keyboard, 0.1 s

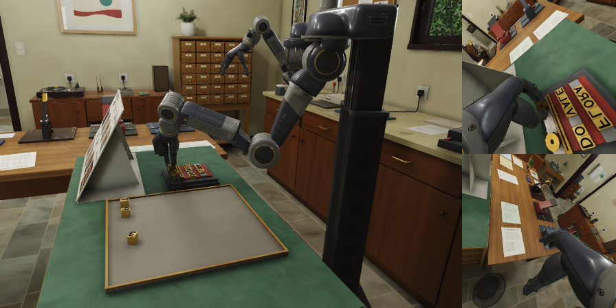R 20 135 1558, 0 100 0, -96 0 29, 96, tips 15 -12 123, 21 106 124, 4 106 125, -13 107 122, -28 104 102. L -196 398 1063, 2 100 -6, 39 -7 -92, 18, tips 17 -29 124, 24 -62 125, 6 -63 125, -10 -43 56, -22 -42 51. Base. Camera 446, 1 32 95, 100 -2 0

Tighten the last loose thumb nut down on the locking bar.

L> x15 thumb -1 12 6 index 1 -7 3 middle 0 -6 3
